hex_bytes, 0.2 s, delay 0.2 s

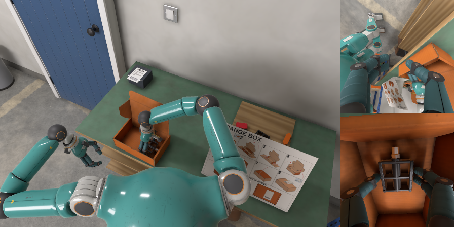R -101 1136 677, 1 100 0, -49 1 -87, 72, tips 0 -46 145, 12 43 147, -12 43 147. L -323 1030 548, 50 87 1, 1 -2 100, 36, tips 0 27 146, 12 -26 146, -12 -26 146. Base. Camera 1161, 1 79 62, 100 -1 0

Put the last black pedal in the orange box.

8107F85FF8008008006B0800800800800800800800800800800800800800800800B78800800800800800800800800800800800800
